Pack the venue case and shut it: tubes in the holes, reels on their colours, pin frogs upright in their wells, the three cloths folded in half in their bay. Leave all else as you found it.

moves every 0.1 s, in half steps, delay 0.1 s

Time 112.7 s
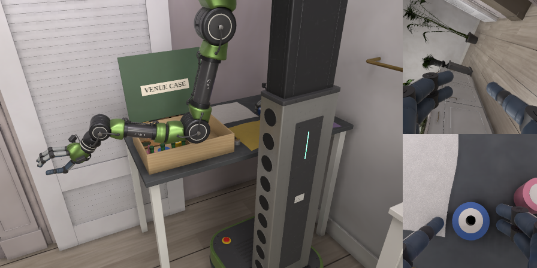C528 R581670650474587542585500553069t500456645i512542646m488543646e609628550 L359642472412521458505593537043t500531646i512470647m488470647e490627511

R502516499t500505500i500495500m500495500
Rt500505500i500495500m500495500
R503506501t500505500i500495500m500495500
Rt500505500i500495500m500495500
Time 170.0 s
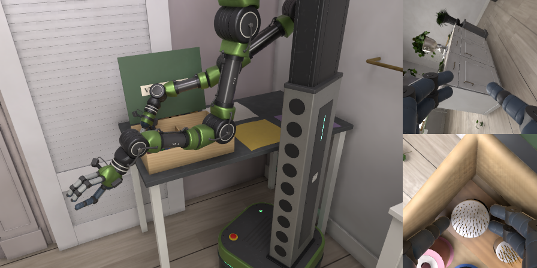C528 R427669565475597506532503595053t500464646i512535647m488532646e529590590 L404642425432521430492593536043t500531646i512470647m488470647e513627508

Rm500507501
Rm500508501
Rt500498499
Rm500507501
Rm500507501
hold
R503498501t500499500
R503492501
R504482500
R507464500
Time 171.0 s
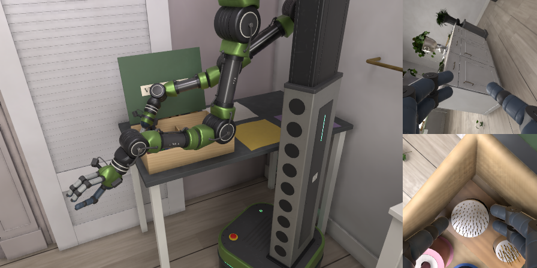C528 R427669565475597506532503595057t500463645i512535647m488539647e529590590 L404642425432521430492593536043t500531646i512470647m488470646e513627508

R514446496m500497500
R526426493501500502500t500500501m500495500
R543418490
R570420495505500504500
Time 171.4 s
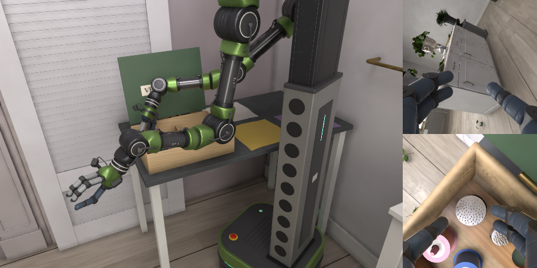C528 R429660564474596506532503595056t500463645i512535647m488537647e534596590 L404642425432521430492593536043t500531646i512470647m488470646e513627508

R596432505505502504500
R617452516505502504500
R624466528505502504500
R627480536504502502500
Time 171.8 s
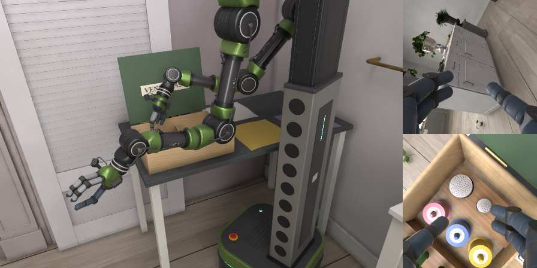C528 R445649565471595508533502594055t500463646i512535647m488536647e549610591 L404642425432521430492593536043t500531646i512470647m488470647e513627508

R626486543504504502500
R625490548503506501500
R623492552501506502500
R620494556500506500500
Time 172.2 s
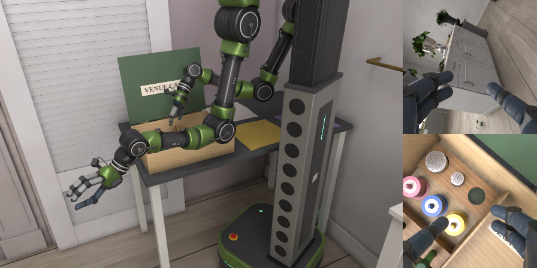C528 R466646572469595511535501594055t500463646i512535647m488536647e568622595 L404642425432521430492593536043t500531646i512470647m488470646e513627508

R618494560500506500500
R615496566501508497500
R611496568500510496500
R610498574499512494500
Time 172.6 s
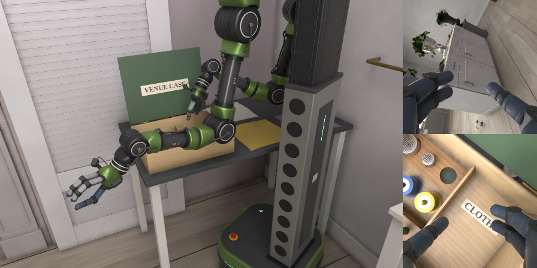C528 R486645582469594512539501592055t500463646i512535647m488536647e586628599 L404642425432521430492593536043t500531646i512470647m488470646e513627507

R606498576498512492500
R604500580497514490500
R602500583497516490500
R592502591496518489500
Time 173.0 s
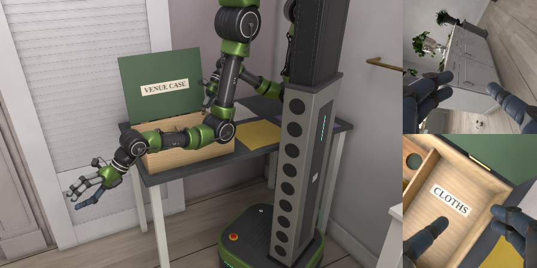C528 R504644595474596512546501589055t500463646i512535647m488536647e602630601 L404642425432521430492593536043t500531646i512470647m488470647e513627507

R583506599494520487500
R562514610492524484500
R541524618490524480500
R517532625487526478500
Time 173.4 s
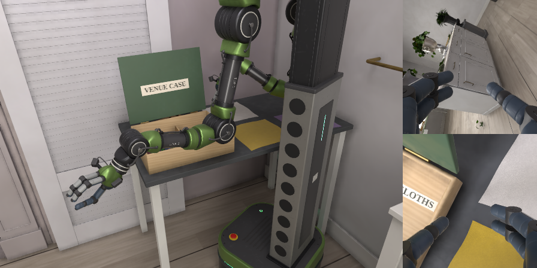C528 R518646612483598510556501583055t500463646i512535647m488536647e612630599 L404642425432521430492593536043t500531646i512470647m488470646e513627507

R498538625484526477500
R471542615481526476500
R445546599478524476500
R417546576477524477500
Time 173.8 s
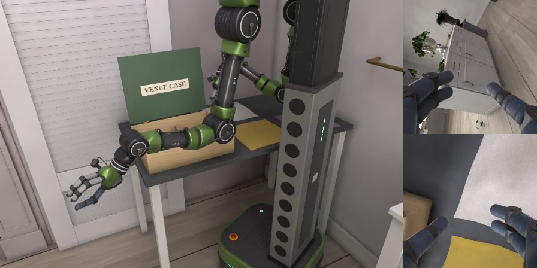C528 R517652632497600501568501573055t500463646i512535647m488536647e602630603 L404642425432521430492593536043t500531646i512470647m488470646e513627507

R398546552476522479500
R388540519478518483500
R385532488480514486500
R389522455485510490500
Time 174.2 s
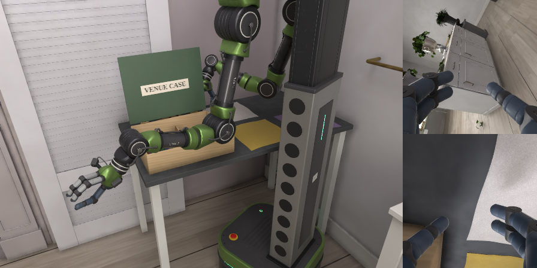C528 R500660640509599486577502564055t500463646i512535647m488536647e583626615 L404642425432521430492593536043t500531646i512470647m488470646e513627507

R395514435488508496500
R404510422492506498500
R415510421493504500500
R430514426
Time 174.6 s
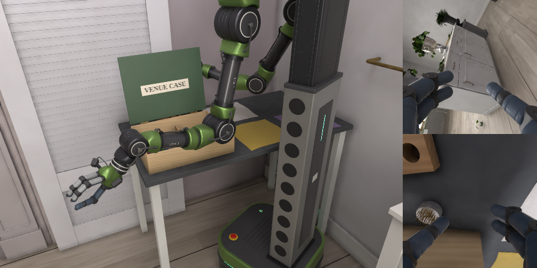C528 R482663630513597478580503560055t500463646i512535647m488536647e568621618 L404642425432521430492593536043t500531646i512470647m488470647e513627507

R445520435
R463528450
R476530463
R487526475
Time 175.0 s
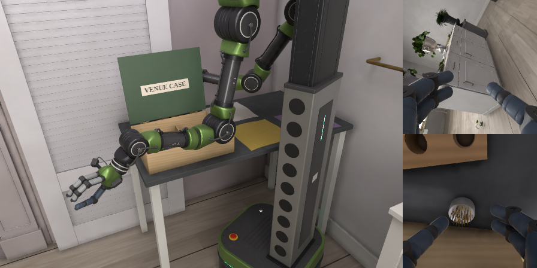C528 R472667619513596477580503560055t500463646i512535647m488536647e561618616 L404642425432521430492593536043t500531646i512470647m488470646e513627507

R492518484
hold
hold
hold
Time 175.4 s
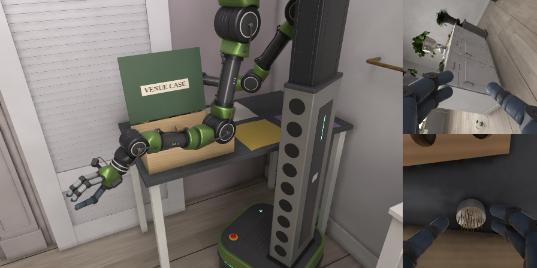C528 R470670617513596477580504560055t500463646i512535647m488536647e560617615 L404642425432521430492593536043t500531646i512470647m488470646e513627507

hold
R505508497500502500500
R507516496
R506516494
hold
R503502498
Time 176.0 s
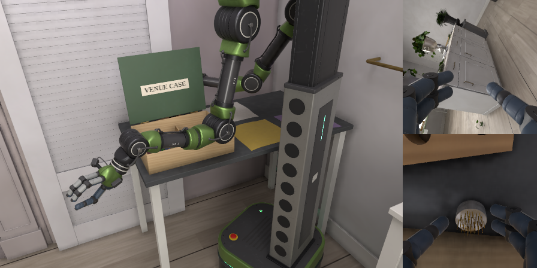C528 R471672616513596477581504559055t500463646i512535647m488536647e561618614 L404642425432521430492593536043t500531646i512470647m488470647e513627507

R503500501
hold
Rt500505500i500496500m500495500
Ri500495500
Rt500505500i500495500m500495500
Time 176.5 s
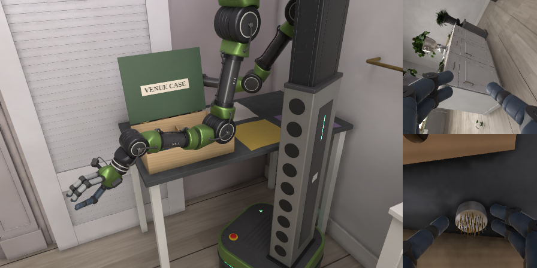C528 R471673616513596477581504559054t500464646i512535647m488535647e561618614 L404642425432521430492593536043t500531646i512470647m488470646e513627507

Rt500506500i500495500m500494500
Rt500506500i500494500m500494500
Rt500506500i500494500m500494500
Rt500506500i500494500m500494500
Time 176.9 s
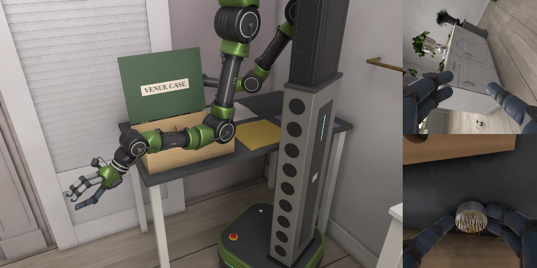C528 R471673616513596477581504559040t500471646i512528647m488528647e561618614 L404642425432521430492593536043t500531646i512470647m488470647e513627507

Rt500503500i500500499m500499500
Rt500508497i500493498m500493498
Rt500516494i500487496m500487496
Rt500522491i500482495m500482494
hold
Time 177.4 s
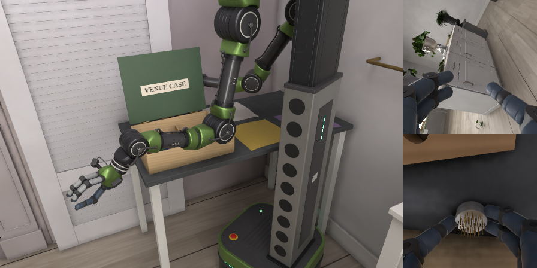C528 R471673616513596477581504559034t500475645i512526647m488526647e561618614 L404642425432521430492593536043t500531646i512470647m488470647e513627507

Ri500481494m500482494
hold
hold
R503492501
R503482505
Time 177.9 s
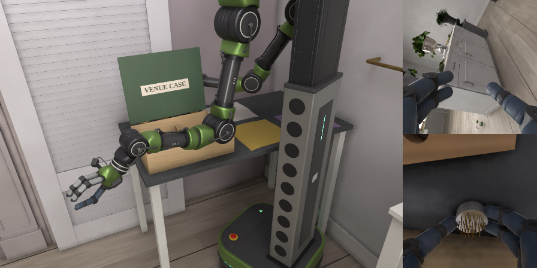C528 R471673616513596477581504559032t500476645i512526646m488525647e561618614 L404642425432521430492593536043t500531646i512470647m488470646e513627507

R507470515
R515460528
R533458548503500501500
R554464563
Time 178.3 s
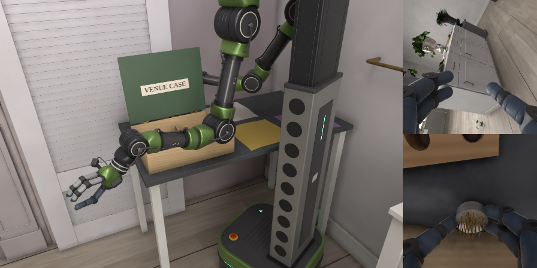C528 R472668619512596477581504559032t500476645i512526647m488525647e561618615 L404642425432521430492593536043t500531646i512470647m488470647e513627507

R578472575505496501500
R593478577508494505500
R604482575513490506500
R608484570517486509500
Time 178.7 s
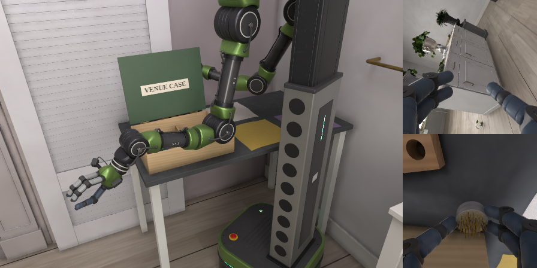C528 R485664631511598481579503561032t500476645i512526647m488525647e569621617 L404642425432521430492593536043t500531646i512470647m488470646e513627507

R610480558521482511500
R611474541523478514500
R603470520525476518500
R591470504526474520500
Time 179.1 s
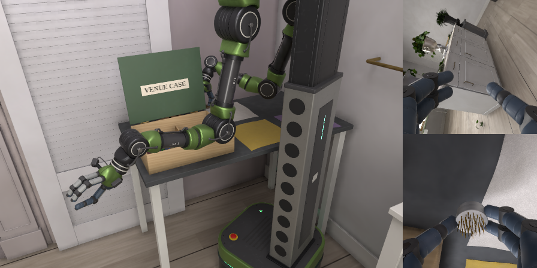C528 R503660641505600493572501569032t500476645i512526647m488525647e583626614 L404642425432521430492593536043t500531646i512470647m488470646e513627507

R567476495521478515500
R544482492516484511500
R523490495
hold
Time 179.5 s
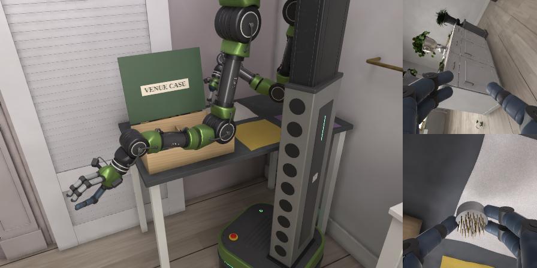C528 R514656641495600506564499577032t500476645i512526647m488525647e595629607 L404642425432521430492593536043t500531646i512470647m488470646e513627507

R504498500
hold
hold
hold
hold
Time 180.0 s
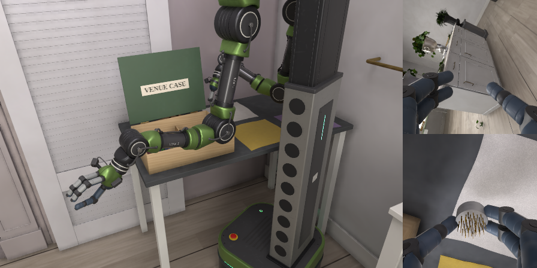C528 R514656640495600506563498578032t500476645i512526647m488525647e597629607 L404642425432521430492593536043t500531646i512470647m488470646e513627507

hold
R502500499
hold
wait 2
R506494494504494502500
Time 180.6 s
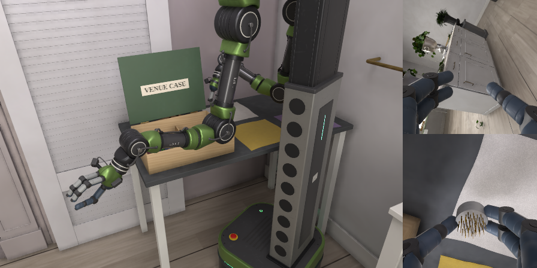C528 R514657640495600506563498578032t500476645i512526647m488525647e597629607 L404642425432521430492593536043t500531646i512470647m488470647e513627507

R509490488508486505500
R513484478517474509500
R517480471521468511500
R520478467525462511500t500519493
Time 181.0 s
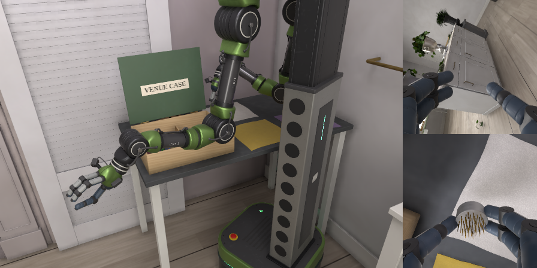C528 R515655638491599512556495583032t500476645i512526647m488525647e598630605 L404642425432521430492593536043t500531646i512470647m488470646e513627507

R522478466525462511500
R521478469525460511500
R519480470523460512500
R519480470523460512500
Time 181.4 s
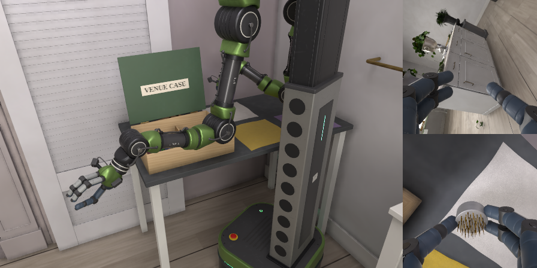C528 R518651633481595523536485592033t500476645i512526647m488525647e605630601 L404642425432521430492593536043t500531646i512470647m488470646e513627507

R518480468524462513500
R519480470523462512500
R517482471523460512500
R517482471525460511500
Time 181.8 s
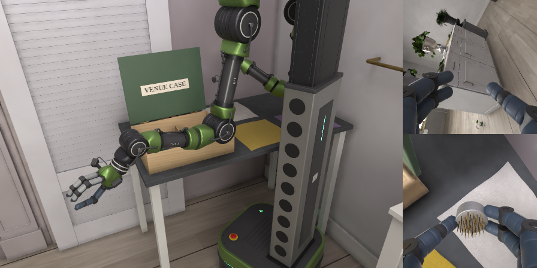C528 R520648628468590531515473595033t500476645i512526647m488525647e613630598 L404642425432521430492593536043t500531646i512470647m488470646e513627507

R517484471525460511500
R517484474523460512500
R515486475523460512500
R516488476523460512500
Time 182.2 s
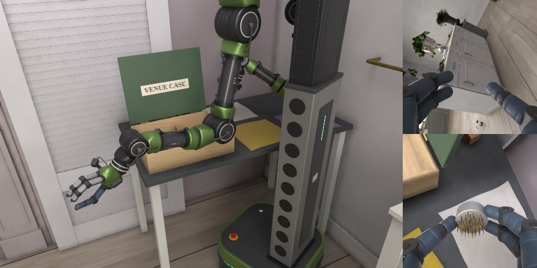C528 R522645623454582534495460591033t500476645i512526646m488525647e620629596 L404642425432521430492593536043t500531646i512470647m488470646e513627507

R515488475524460509500
R512488474522460510500
R509488472522458510500
R505490469522458510500
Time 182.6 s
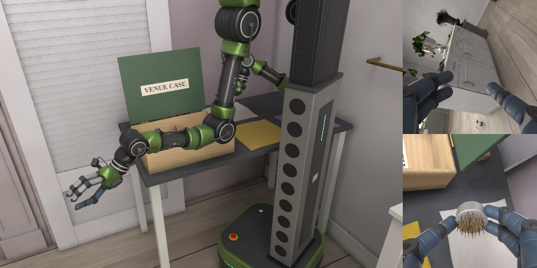C528 R524643618442574532477446581033t500476645i512526646m488525647e628627595 L404642425432521430492593536043t500531646i512470647m488470646e513627507

R498488466522458510500
R494490464521458508500
R492490463521458508500
R489490462521458508500
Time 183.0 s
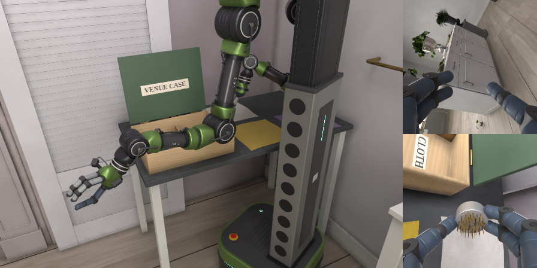C528 R523642612430567526461435565033t500476645i512526646m488525647e633626596 L404642425432521430492593536043t500531646i512470647m488470646e513627507

R484490463521458508500
R481490460521458508500
R478490460521458508500
R475490459520456506500
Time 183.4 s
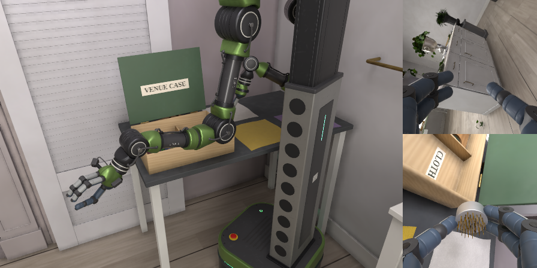C528 R519640605422561515450426545033t500476645i512526646m488525647e634625598 L404642425432521430492593536043t500531646i512470647m488470646e513627507

R472492461520456506500
R471492464522458505500
R469494465523458507500
R468492466523460507500
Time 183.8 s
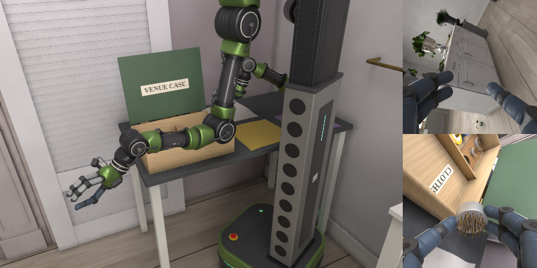C528 R514639598418557502445419521032t500476645i512526646m488525647e630627601 L404642425432521430492593536043t500531646i512470647m488470646e513627507

R464494468525458506500
R464494471525460506500
R462496476526460505500
R462498479526462505500
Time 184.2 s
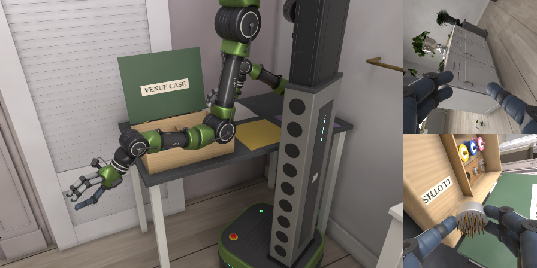C528 R507638592417555490446416495032t500476645i512526646m488525647e624628602 L404642425432521430492593536043t500531646i512470647m488470647e513627507

R462500479527462507500t500519494m500481494
R462500479530464507500
R460500480530464507500
R459502478532466506500
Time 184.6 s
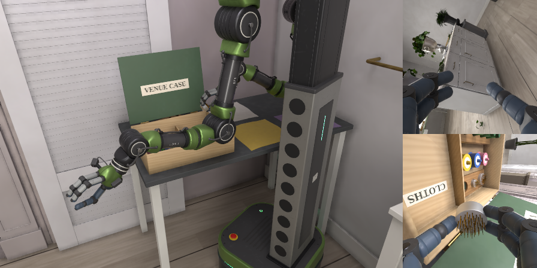C528 R500638589418554481452418469033t500475645i512525646m488524646e616629602 L404642425432521430492593536043t500531646i512470647m488470646e513627507

R456502477532466506500
R456504477535466507500
R454504478536466506500
R453506477535468504500
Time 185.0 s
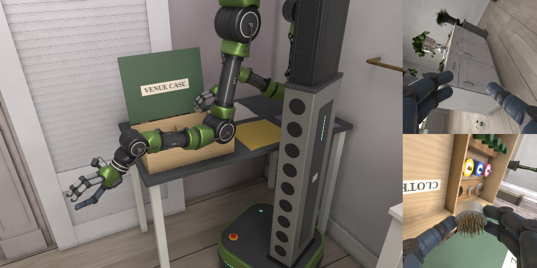C528 R492639585421556475464425445033t500475645i512525646m488524646e609630601 L404642425432521430492593536043t500531646i512470647m488470646e513627507

R452506475536468502500
R450508474535470500500
R446508472536470497500
R441510472533470489500
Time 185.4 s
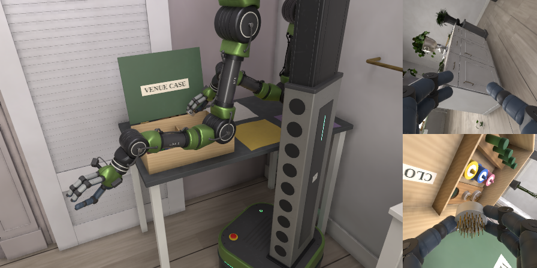C528 R483641580426561473477439425033t500475645i512525646m488524646e600630600 L404642425432521430492593536043t500531646i512470647m488470647e513627507

R439512472534472482500
R439514476531478474500
R443518479531484470500
R449520482531490467500
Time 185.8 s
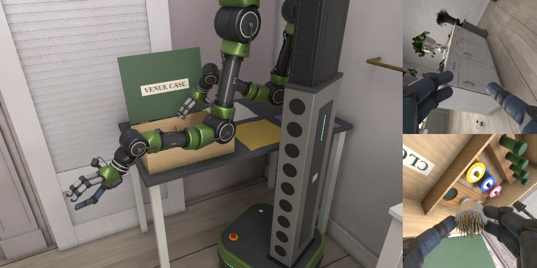C528 R473644576438574475484457411033t500475645i512525646m488524646e585627596 L404642425432521430492593536043t500531646i512470647m488470646e513627507

R454522486534492468500
R457522491534496468500
R458522493534496468500
R460524496534498468500
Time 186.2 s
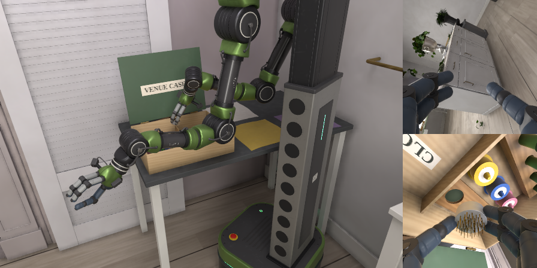C528 R464649574455589489482479404033t500475645i512525646m488524646e567621589 L404642425432521430492593536043t500531646i512470647m488470646e513627508

R465524496533500469500
R474518495527500475500
R482510497519502481500
hold
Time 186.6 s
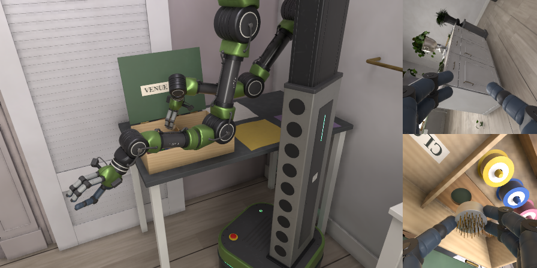C528 R458653574472596505480500402033t500475645i512525646m488524646e553612583 L404642425432522430492593536043t500531646i512470647m488470646e513627508

hold
hold
hold
hold
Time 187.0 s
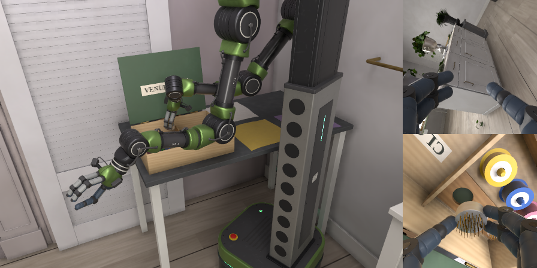C528 R458654574475596508480503402033t500475645i512525646m488524646e549609581 L404642425432521430492593536043t500531646i512470647m488470647e513627508

R501502502500498500500
R500506504
R499514510500496500500
R499520514500496500500
R499530517502496499500
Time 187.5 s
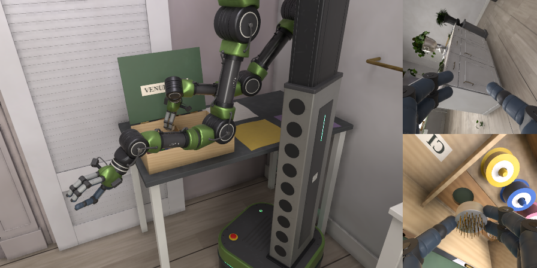C528 R457655574475596508481503402033t500475645i512525646m488524646e549609581 L404642425432521430492593536043t500531646i512470647m488470646e513627508

R499534517502496499500
R498538515
R500536512
R501530506
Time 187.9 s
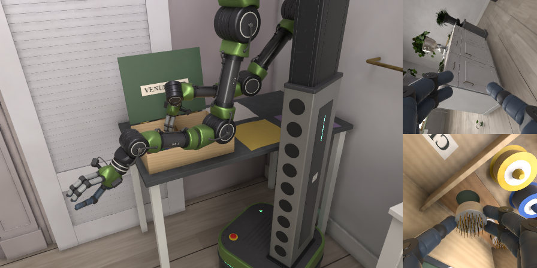C528 R456661577476597508483504401033t500475645i512525646m488524646e550609582 L404642425432521430492593536043t500531646i512470647m488470647e513627508

R502524503
R504516502
R504510502
hold
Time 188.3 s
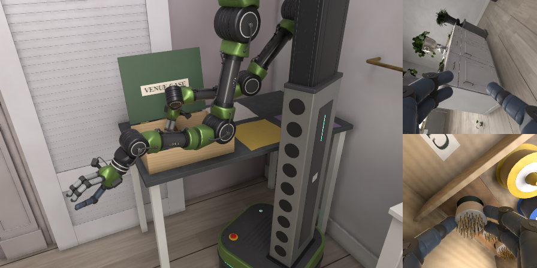C528 R456666578476597508483504401033t500475645i512525646m488524646e550609583 L404642425432521430492593536043t500531646i512470647m488470646e513627508

R503500501
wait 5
R503496501
hold
hold
hold
